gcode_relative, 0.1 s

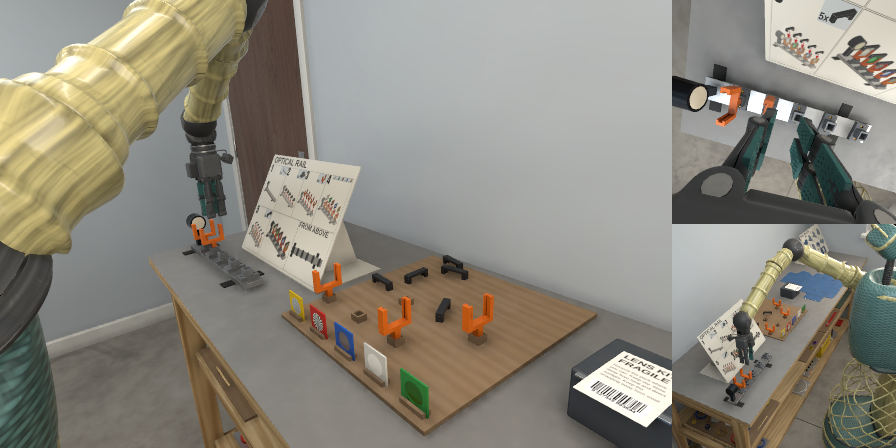R 750 232 1018, -1 0 -100, -40 -92 0, 30. Base. Camera -7 -617 1284, 81 50 -30, 50 -86 -8

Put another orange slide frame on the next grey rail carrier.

G91 G1 X-5.4 Y-22.6 Z2.8
